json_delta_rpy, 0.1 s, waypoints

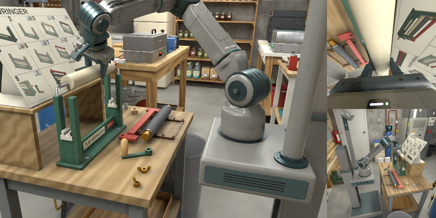R 563 71 263, 32 -52 -79, 93 1 37, 44. Base. Camera 92 895 461, 25 -91 -34, -96 -27 2

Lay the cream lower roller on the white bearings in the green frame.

{"arm": {"position": {"x": -1.6, "y": -0.3, "z": -41.3}, "rotation": {"roll": 0.1, "pitch": 0.5, "yaw": -0.1}, "grip": 0.32}}
